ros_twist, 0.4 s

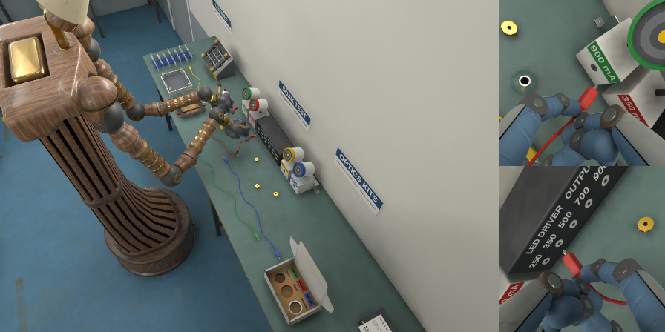R 745 -100 100, 59 -10 -80, -79 13 -60, 0, tips 0 19 149, 11 0 175, 0 -24 110, -10 0 174. L 746 135 111, 58 14 -80, 78 18 60, 0, tips 0 -19 150, 13 -3 176, 0 24 110, -8 -5 174. Base. Camera 187 -1378 1688, 24 54 -80, 91 -42 -2

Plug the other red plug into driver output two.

right_twist: {linear: {x: 0.030, y: 0.008, z: -0.105}, angular: {x: -0.01, y: 0.00, z: 0.32}}
right_gripper: {position: 0.000}
right_thumb: {thumb_x: 0.000, thumb_y: 0.000, thumb_z: 0.000}
right_index: {index_x: 0.000, index_y: 0.000, index_z: 0.000}
right_middle: {middle_x: 0.000, middle_y: 0.000, middle_z: 0.000}
right_ring: {ring_x: 0.000, ring_y: 0.000, ring_z: 0.000}
left_twist: {linear: {x: 0.007, y: -0.008, z: -0.055}, angular: {x: 0.01, y: 0.00, z: -0.02}}
left_gripper: {position: 0.000}
left_thumb: {thumb_x: 0.000, thumb_y: 0.000, thumb_z: 0.000}
left_index: {index_x: 0.000, index_y: 0.000, index_z: 0.000}
left_middle: {middle_x: 0.000, middle_y: 0.000, middle_z: 0.000}
left_ring: {ring_x: 0.000, ring_y: 0.000, ring_z: 0.000}
cmd_vel: {linear: {x: 0.000, y: 0.000}, angular: {z: 0.000}}
